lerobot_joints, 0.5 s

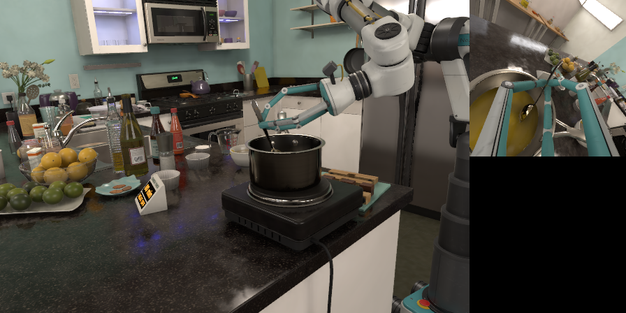R joints 115 7 -123 89 -128 94 21, 714 -110 225, 75 -56 -34, -54 -83 16, 0, tips 0 -8 198, 3 2 198, -3 2 199. Torso joints 408. Base. Camera 1134 529 371, -45 -85 -28, -87 48 -5
{"j1.pos": 115.2, "j2.pos": 6.7, "j3.pos": -123.4, "j4.pos": 89.4, "j5.pos": -127.7, "j6.pos": 93.6, "j7.pos": 20.9, "grip.pos": 0, "thumb_x.pos": 0.0, "thumb_y.pos": -8.1, "thumb_z.pos": 197.7, "index_x.pos": 3.4, "index_y.pos": 1.6, "index_z.pos": 198.4, "middle_x.pos": -3.4, "middle_y.pos": 2.0, "middle_z.pos": 198.6, "t1.pos": 407.6, "forward.pos": 0.0, "left.pos": 0.0, "turn_left.pos": 0.0}

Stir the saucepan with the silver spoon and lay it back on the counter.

{"j1.pos": 113.4, "j2.pos": 6.6, "j3.pos": -119.0, "j4.pos": 87.2, "j5.pos": -128.1, "j6.pos": 91.1, "j7.pos": 26.4, "grip.pos": 24, "thumb_x.pos": 0.0, "thumb_y.pos": 15.2, "thumb_z.pos": 187.8, "index_x.pos": -28.4, "index_y.pos": -16.5, "index_z.pos": 180.0, "middle_x.pos": 28.0, "middle_y.pos": -16.0, "middle_z.pos": 180.2, "t1.pos": 407.6, "forward.pos": 0.1, "left.pos": -0.1, "turn_left.pos": 0.0}
